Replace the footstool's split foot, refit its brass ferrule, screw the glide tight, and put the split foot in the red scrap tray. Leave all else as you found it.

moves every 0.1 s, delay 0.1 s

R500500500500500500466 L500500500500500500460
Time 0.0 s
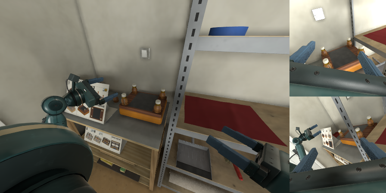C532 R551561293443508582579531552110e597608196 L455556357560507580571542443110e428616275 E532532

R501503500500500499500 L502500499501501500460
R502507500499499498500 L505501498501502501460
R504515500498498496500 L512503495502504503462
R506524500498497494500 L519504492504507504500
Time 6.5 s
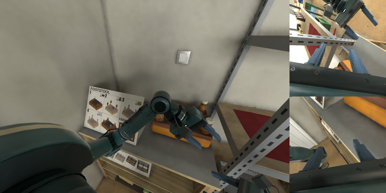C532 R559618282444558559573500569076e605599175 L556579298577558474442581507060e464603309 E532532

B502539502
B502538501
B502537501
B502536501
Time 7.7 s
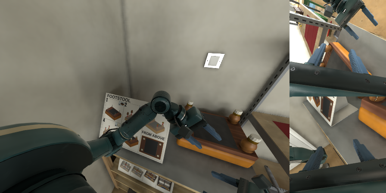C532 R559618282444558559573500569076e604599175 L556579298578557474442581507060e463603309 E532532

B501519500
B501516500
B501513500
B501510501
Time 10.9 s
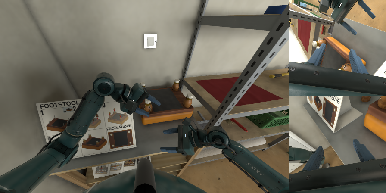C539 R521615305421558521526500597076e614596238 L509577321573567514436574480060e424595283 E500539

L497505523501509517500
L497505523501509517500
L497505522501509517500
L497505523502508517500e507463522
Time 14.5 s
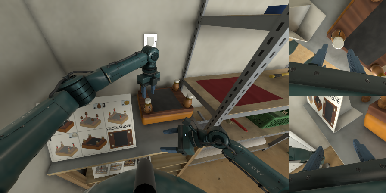C539 R521615305421558521526500597076e614596238 L504586355500600500580500560051e447546308 E500539

L501512502500515500500
L501511502500514500500e499502499
L500510501500511500500e499501500
L499508501500508500500
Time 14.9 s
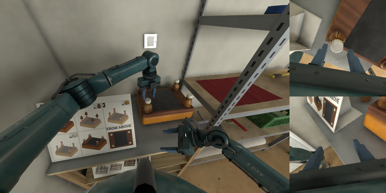C539 R521615305421558521526500597076e614596238 L505592356500600500591500542051e448548308 E500539

L500508500500507499500
L501508500500506500500
L500508500500506500500
L500508500500506500500
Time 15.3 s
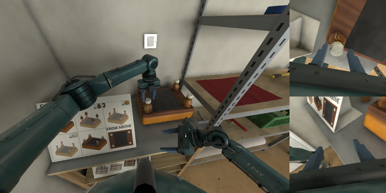C539 R521616305421558521526500597076e614596238 L505595356500600500594500533051e447549308 E500539

L500507500500505500500
L500505500500504500500
hold
L500501500
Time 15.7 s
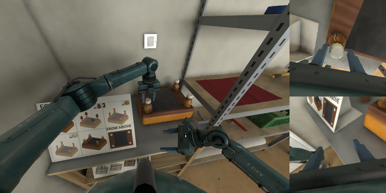C539 R521616305421558521526500597076e614596238 L505598356500600500596500526051e447550307 E500539

hold
hold
hold
L500500499500500500472
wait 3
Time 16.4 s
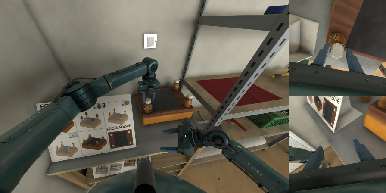C539 R521616305421558521526500597076e614596238 L505598355500600500596500526041e447551307 E500539

hold
hold
L501500500500497500500
L501500500500479500500
L501500500500459500500
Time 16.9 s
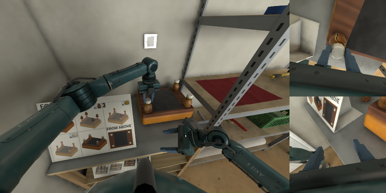C539 R521616305421558521526500597076e614596238 L504598355500600500596500528035e447551307 E500539

L501500500500449500500
L501500501501446500500e501501500
L501500501501446500500
L502500501501447500500
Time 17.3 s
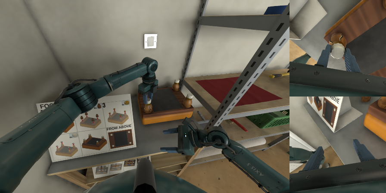C539 R521616305421558521526500597076e614596238 L504598355500600500558500581035e447552307 E500539

L502500501501447500500
L502500501501446499500
L502500501501446500500e500502499
L502500501502446500500
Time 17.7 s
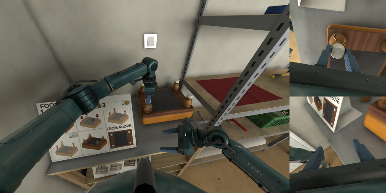C539 R521615305421558521526500597076e614596238 L504597355500600499485501599035e448553307 E500539

L502500502502447500500
L502499502502446500500
L502499502502447500500
L502499502502447500500
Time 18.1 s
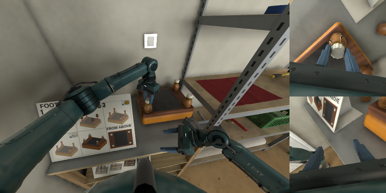C539 R521615305421558521526500597076e614596238 L504597355500600499420501560035e449555307 E500539

L501499502502447500500e501502500
L501499502502446501500
L501499502502446501500
L501499502501447501500
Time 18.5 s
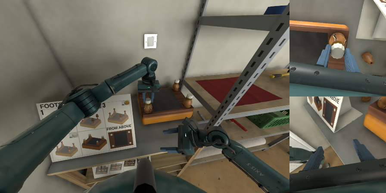C539 R521616305421558521526500597076e614596238 L504598355501600499401501486035e449557306 E500539

L501499502501447501500
L501499502501446501500e503502499
L501499502501446501500
L501499502501447500500
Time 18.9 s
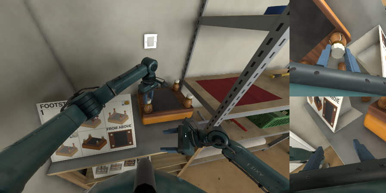C539 R521615305421558521526500597076e614596238 L504598355500600500439500421035e450559306 E500539

L501499502501447500500
L501499501501450500510
L501499501501467500500
hold
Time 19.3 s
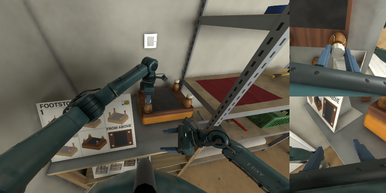C539 R521615305421558521526500597076e614596238 L505597355500600500510500400039e452562305 E500539

L499500501500498500500
L499500500500504500500
L500500500500523500500e497495502
L500500500500544500500
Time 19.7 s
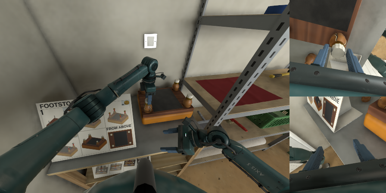C539 R521615305421558521526500597076e614596238 L505597355500600500519500402045e452562305 E500539

L500500500500555500500
L500500500499557500500
L500500500499557500500
L500500500500557500500e495493502
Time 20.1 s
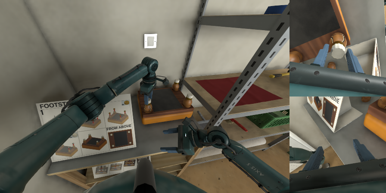C539 R521615305421558521526500597076e614596238 L505597355500600500449500414045e451560306 E500539

L500500500500557500500
L499500500500557501500
L500500500499557500500
L500500500499557500500
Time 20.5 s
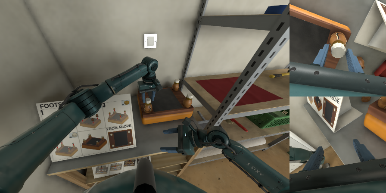C539 R521615305421558521526500597076e614596238 L504597355500600501402500480045e449557306 E500539

L500500500500557500500e496494501
L500500500500556500500
L500500501500557500500
L500501500499557501500
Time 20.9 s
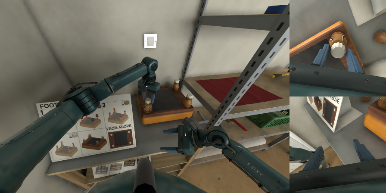C539 R521615305421558521526500597076e614596238 L505597355500600500420500559045e448555307 E500539

L500501500499557501500
L500500500500557500500e497494501
L500499500500557500500
L499500500500557500500
